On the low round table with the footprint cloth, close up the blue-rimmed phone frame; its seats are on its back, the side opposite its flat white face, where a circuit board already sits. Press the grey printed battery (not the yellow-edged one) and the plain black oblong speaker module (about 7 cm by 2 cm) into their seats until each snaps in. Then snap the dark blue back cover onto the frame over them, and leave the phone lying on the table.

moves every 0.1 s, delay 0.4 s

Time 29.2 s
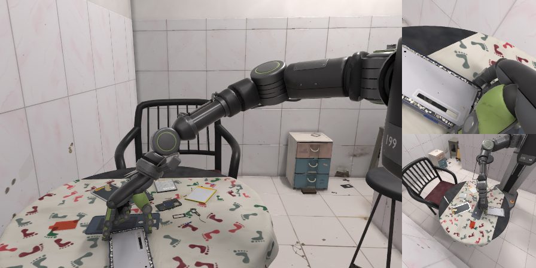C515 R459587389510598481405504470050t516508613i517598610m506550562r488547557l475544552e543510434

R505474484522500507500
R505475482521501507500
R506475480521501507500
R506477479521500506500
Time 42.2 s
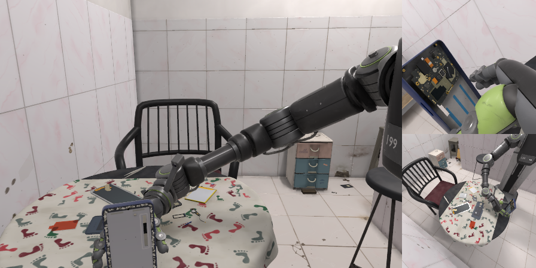C515 R470575353528526407404500471084t516498613i525600610m507602614r488546564l474544558e550541427

Rt500505500i500496501m500495500
hold
Rm500495500
Rt500504500m500495500
Rt500505500m500495500
Rt501500500i500502500m500495500
Rt500503501m500498501
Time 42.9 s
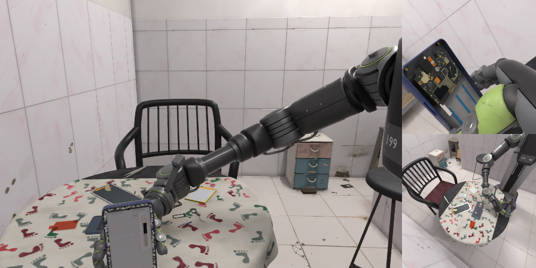C515 R470575353527526407404500472079t516502613i525597611m507598614r488546564l474544558e550541428

Rt500511501i500498501m500495501r500500498l500500499
Rt500519500i500494501m500493500l500500498
Rt501519500i500494502m500491500r500500498
Rr500500498l501500498
Rm500490500r500500498l501500498
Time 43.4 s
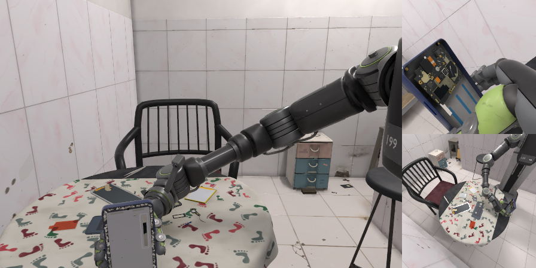C515 R470575353527526407404500472078t516503614i525599610m507595614r488546564l474544558e550541428

Rr500500498
Rr500500498l500500498
hold
R500498499501500500500r500500498l500500498
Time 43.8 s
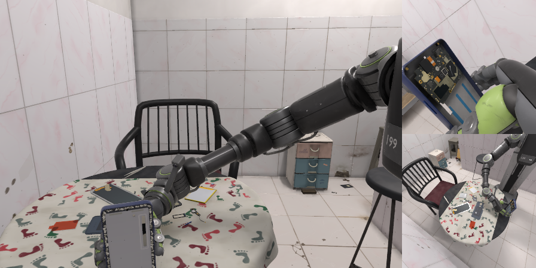C515 R470575353527526407404500472074t516506614i526598611m507595614r488546561l475544556e550541428

R500487499507500502500
R501476500515501503500
R503476503520505502500r500500498l500500499
R506485506521509500500e505461526
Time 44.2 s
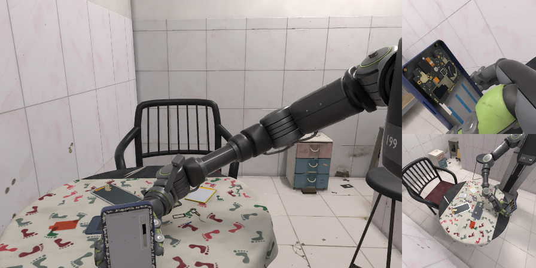C515 R470575353528526407404500472074t516506614i526597611m507595614r488546559l475544553e550541428

R508493507520512498500
R508497508519513498500
R507499508517513497500e495450507
R505499507514511498500e493452501
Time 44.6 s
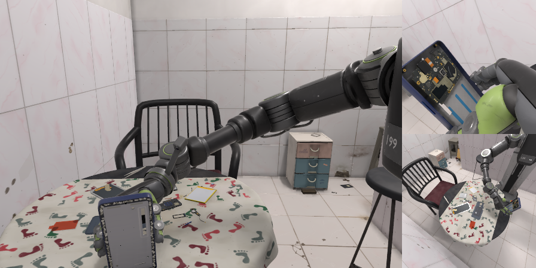C515 R471569354522547415403504478074t516506614i526597611m507595614r488546557l475544552e551529436

R505499505513510498500e492451493
R506499506514510497500e494459492
R507500509517513496500e499476496
R506500511520515496500
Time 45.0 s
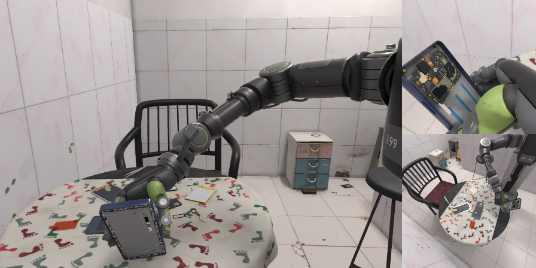C515 R473569358510565425401510496074t516506614i526597611m507595614r488546556l475544552e550510440

R506500510521516497500
R506500509521516497500
R507500508521516497500
R507501509521516496500
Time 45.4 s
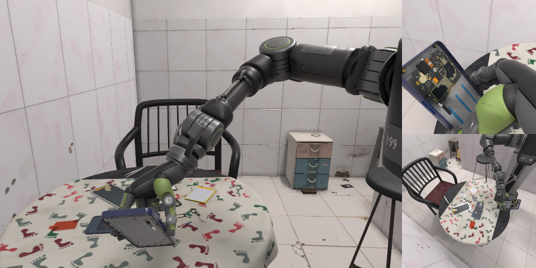C515 R475569361502580440402513514074t516506614i526597611m507595614r488546556l475544552e548499438

R507501509521516496500
R507504508520517494500
R507506508519517493500
R506509508516518492500e481501470
